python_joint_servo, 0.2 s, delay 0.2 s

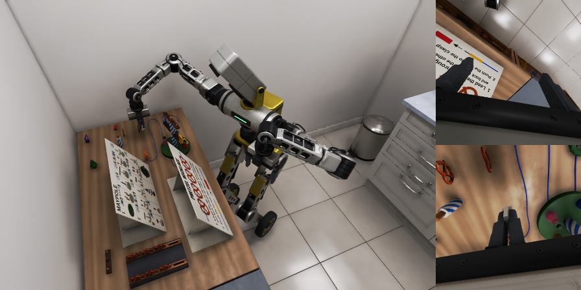R joints -5 107 -6 98 -74 76 122, 361 -499 128, 1 0 -100, -90 43 -1, 5. L joints 133 65 -94 120 125 -110 61, 299 260 314, 0 0 -100, 0 100 0, 110. Torso joints 341. Base. Camera 891 604 1147, -50 -48 -72, -69 72 -1
right.servo_j([-0.091, 1.870, -0.109, 1.707, -1.298, 1.329, 2.121])
right.gripper.move(0.005)
left.servo_j([2.326, 1.138, -1.641, 2.097, 2.179, -1.927, 1.061])
left.gripper.move(0.110)
torso.move(0.341)
base.move(0.000, 0.000, 0.000)

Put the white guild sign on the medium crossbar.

right.servo_j([0.247, 2.019, -0.231, 1.896, -1.152, 1.476, 2.104])
right.gripper.move(0.000)
left.servo_j([2.328, 1.137, -1.639, 2.095, 2.180, -1.928, 1.061])
